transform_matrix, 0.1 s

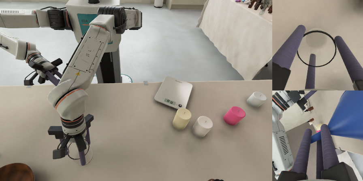R 595 -86 162, 59 73 -35, 17 -53 -83, 26. L 840 1 60, 26 -8 -96, -1 -100 8, 76. Camera 1041 182 603, -68 7 -73, 6 100 3
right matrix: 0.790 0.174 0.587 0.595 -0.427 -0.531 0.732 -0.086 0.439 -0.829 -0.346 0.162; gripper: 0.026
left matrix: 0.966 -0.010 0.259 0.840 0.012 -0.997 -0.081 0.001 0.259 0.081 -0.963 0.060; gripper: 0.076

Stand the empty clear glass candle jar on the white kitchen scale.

right matrix: 0.790 0.174 0.588 0.595 -0.427 -0.531 0.732 -0.086 0.440 -0.829 -0.345 0.163; gripper: 0.016
left matrix: 0.965 -0.009 0.261 0.840 0.013 -0.997 -0.082 0.002 0.261 0.083 -0.962 0.077; gripper: 0.060
